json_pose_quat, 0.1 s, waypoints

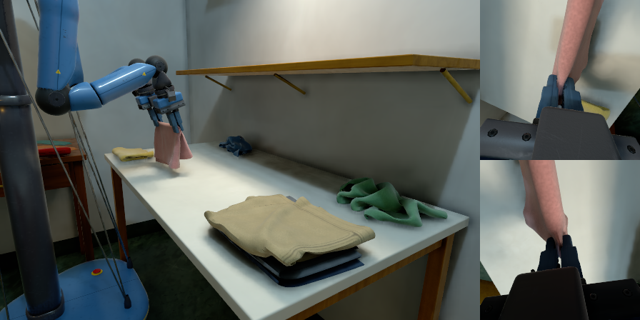R 375 -205 182, 30 2 -95, 95 5 30, 9. L 366 -10 182, 30 2 -95, -95 -5 -30, 10. Base. Camera -36 -1271 350, 52 82 -25, 84 -54 0
{"right": {"position": [0.375, -0.205, 0.182], "rotation": [0.105, 0.679, 0.718, 0.111], "gripper": 0.009}, "left": {"position": [0.366, -0.010, 0.182], "rotation": [0.111, -0.718, 0.679, -0.103], "gripper": 0.010}, "base": [0.000, 0.000, 0.000]}

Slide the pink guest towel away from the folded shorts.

{"right": {"rotation": [0.106, 0.679, 0.717, 0.112], "gripper": 0.005}, "left": {"position": [0.366, -0.010, 0.181], "rotation": [0.111, -0.717, 0.680, -0.102], "gripper": 0.005}}
